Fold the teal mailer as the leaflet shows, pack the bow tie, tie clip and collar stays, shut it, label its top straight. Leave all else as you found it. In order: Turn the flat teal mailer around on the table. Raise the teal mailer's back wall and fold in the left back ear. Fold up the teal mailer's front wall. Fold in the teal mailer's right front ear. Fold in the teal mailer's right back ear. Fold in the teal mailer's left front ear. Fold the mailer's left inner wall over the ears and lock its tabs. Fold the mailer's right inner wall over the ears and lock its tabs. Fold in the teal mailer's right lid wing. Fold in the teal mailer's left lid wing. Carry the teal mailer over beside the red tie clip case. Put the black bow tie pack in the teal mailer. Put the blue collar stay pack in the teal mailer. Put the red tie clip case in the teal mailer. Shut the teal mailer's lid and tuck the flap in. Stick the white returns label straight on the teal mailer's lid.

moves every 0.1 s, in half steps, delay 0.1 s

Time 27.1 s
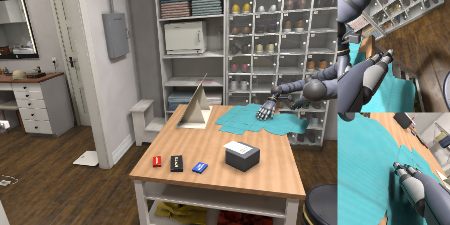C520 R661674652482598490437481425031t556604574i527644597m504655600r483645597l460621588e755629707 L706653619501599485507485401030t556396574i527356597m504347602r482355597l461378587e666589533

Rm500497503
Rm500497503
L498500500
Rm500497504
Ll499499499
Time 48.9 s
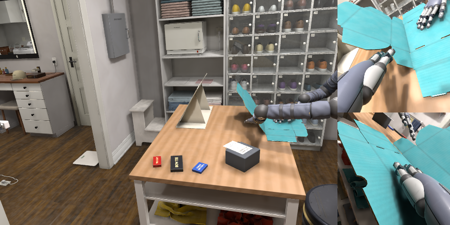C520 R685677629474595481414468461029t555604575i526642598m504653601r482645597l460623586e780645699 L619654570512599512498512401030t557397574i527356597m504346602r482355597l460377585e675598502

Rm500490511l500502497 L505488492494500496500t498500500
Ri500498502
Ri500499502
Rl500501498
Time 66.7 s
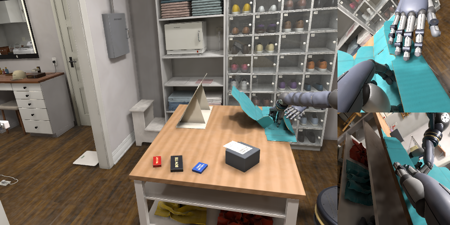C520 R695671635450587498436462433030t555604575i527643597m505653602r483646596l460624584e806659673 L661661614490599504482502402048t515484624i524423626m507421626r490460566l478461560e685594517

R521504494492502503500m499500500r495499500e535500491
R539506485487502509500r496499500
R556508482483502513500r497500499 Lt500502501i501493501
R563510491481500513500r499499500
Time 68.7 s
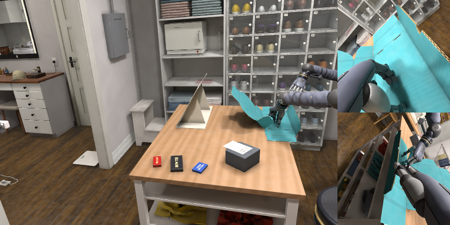C520 R716644679467594512453494412030t555604575i527643597m504653602r483642601l460623585e814622710 L661661614490599503482501402048t515484625i523422626m507421626r490460566l478461560e685594518

R496510526508494495500
Lt500504500
hold
R494502502 Li502491501
hold
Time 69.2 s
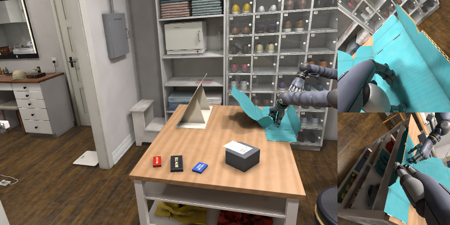C520 R717645683469594515456500410030t555604575i527643597m504653602r483642601l460623585e813619712 L661662614490599503482501402048t515484624i523422625m507421626r490460566l478461560e685593518

hold
hold
R494506502 Li501490501
hold
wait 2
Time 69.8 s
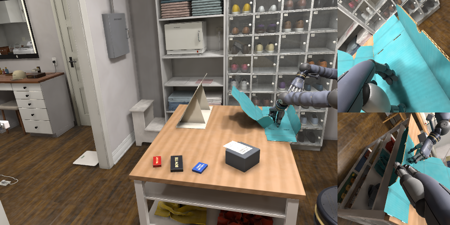C520 R717646683469594515456500410030t555604575i527643597m504653602r483642601l460623585e813619712 L661661614490599503482501402048t515484624i524422625m507421626r490460566l478461560e685594518

Rt502499500i500499501r500501498
Rt516486508i498493508m500496504
Rt523459526i497485515m500486512r501496504l502498503 Lt500504501
Rt507429542i495471522m500472518r503482513l505492509
Rt467410543i496471519m500462517r504473516l509486514
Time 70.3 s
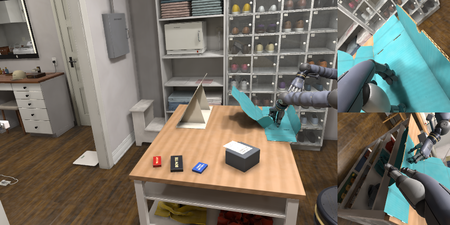C520 R717646683469594515456500410043t575582589i525634608m504644610r483638606l461622586e813619712 L661661614490599503482501402048t515484624i524422625m507421626r490460566l478461560e685594518

Rt445421527m500473511r504476513l510485514 Lt500505501
Rt450451508i499489505m500483505
Rt474476498m500491502r501491503l503495504 Li501490500
Rt491490497l501498502 Lt499506500
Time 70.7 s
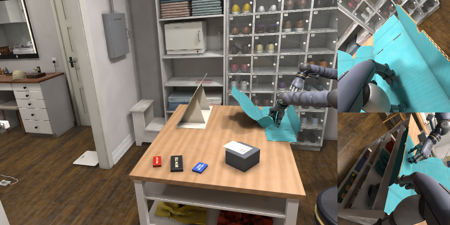C520 R717646683469594515456500410096t524494625i521608623m504611625r488612621l471605601e813619712 L661661614490599503482501402048t515484625i524422625m507421626r490460566l478461560e685593518

Rt494496499m500497500
Rr500499500
Rl501500500
Li501489501
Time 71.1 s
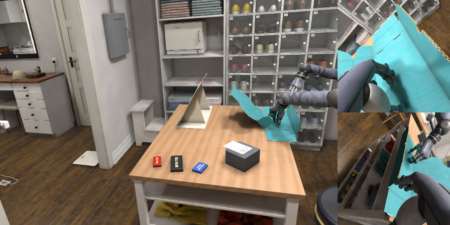C520 R717646683469594515456500410096t515488623i521606624m504606625r488607622l472604602e813619712 L661662614490599503482501402048t515485624i524422625m507421626r490460566l478461560e685593518

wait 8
Lt500506500
Li502489501
hold
hold
hold
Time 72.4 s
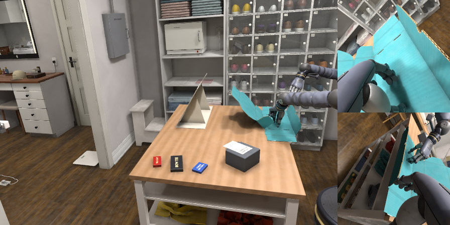C520 R717646683469594515456500410096t515488623i521606624m504606625r488607622l472604602e813619712 L661661614490599504482502402048t515485624i524422625m507421626r490460566l478461560e685594518

R498512502 Lt499506501
R504524498502500498500
R515542493504500496500 Li501488501
R519556487506500496500
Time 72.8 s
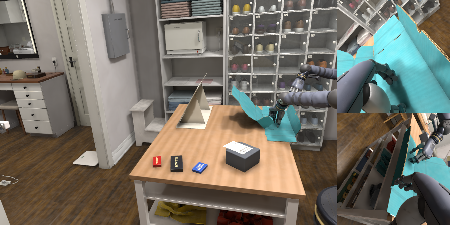C520 R718649683470594516456501410096t515488623i521606624m504606625r488607622l472604602e815620711 L661661614490599503482502402048t515484624i524422626m507421626r490460566l478461560e685594518

R512556477504500496500
R499544466
R481526464500500496500
R466512475
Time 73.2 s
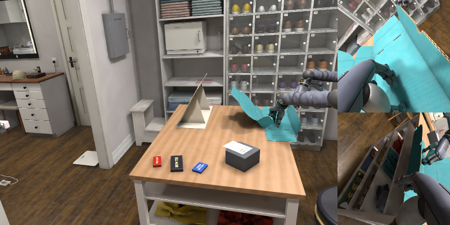C520 R721659677472594519456505410096t515488623i521606624m504606625r488607622l472604602e818622709 L661661614490599504482502402048t515484624i524422626m507421626r490460566l478461560e685594518

R452496498497498492500 Li502488500
R445494516495494486500
R436490521495492482500l501504498 Li502487500
R432488519495494482500 L498538494
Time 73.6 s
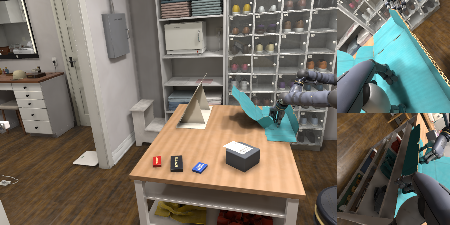C520 R712657677476596516458504409096t515488623i521606624m504606625r488607622l472604603e806627708 L661661614490599503482502402048t515485624i524422626m507421626r490460566l478461560e685594518

R433484513495494484500l500502499
R433484505493494483500l499501500
R434486493493494483500l499500500 Lt500507500
R435490481495494482500
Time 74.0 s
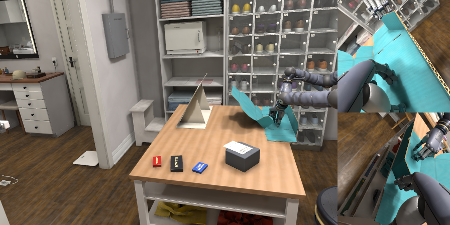C520 R699653679488599510463505407096t515488623i521606624m504606625r488606622l472605602e786629706 L661661614490599503482501402048t515484624i524422626m507421626r490460566l478461560e685594518

R440494471495494482500r499501499 Li502488500
R447496462493496481500
R455502454493498481500 Lt499508501
R466508447493498481500 L500538496i501488500
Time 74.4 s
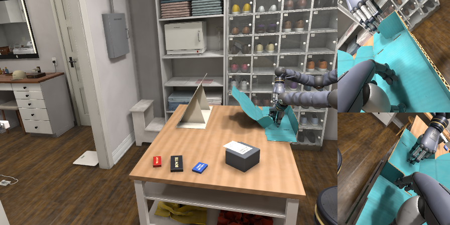C520 R688651671501600505467505406096t515488623i521606624m504606625r487607621l472605602e767627700 L661661614490599503482502402048t515484624i524421625m507421626r490460566l478461560e685594518

R478514444493498481500r500500501
R488520445493500481500
R500528448493502481500 Lt500499500i500498500m500502499
R507530454493502481500 Lt500493499i499503500m500504499r500500497l501500498
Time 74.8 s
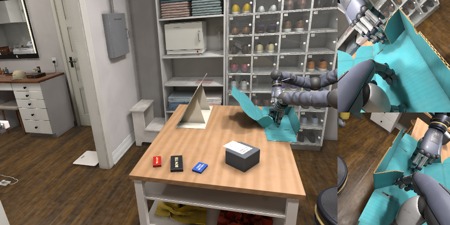C520 R685654659515599500469505405096t515488623i521605624m504606625r487607622l472605602e757627693 L661661614490599503482501402050t515485625i524419625m507421626r490460566l478461560e685593518

R511526467495500484500 Li499504500
R508518481497500490500 Lr500500497l501500497
R501512490 Lr500500497l501500497
Lt501495500m500499500r500500497
